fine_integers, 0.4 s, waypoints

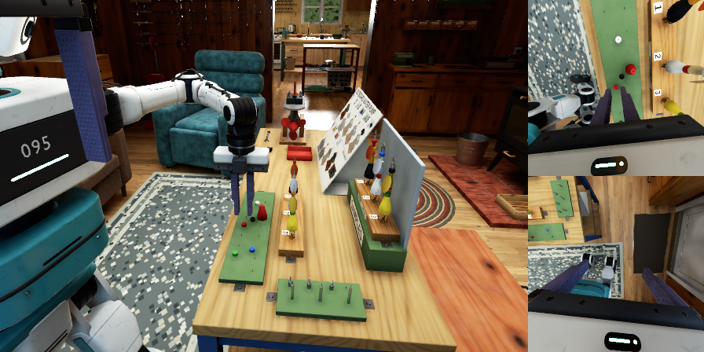R 359 -169 1199, 0 0 -100, 0 -100 0, 128. L 342 350 865, 0 0 -100, 98 19 0, 22. Base. Camera 606 -350 1318, -26 86 -43, 96 29 0
35894,-16920,119909,-31396,9,-24,12800,34197,34986,86502,19968,24212,-13,2173,0,0,0

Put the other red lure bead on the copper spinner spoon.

35883,-16917,119918,-31397,8,-27,12800,34215,35029,82764,19966,24222,-15,2173,-5,1,0
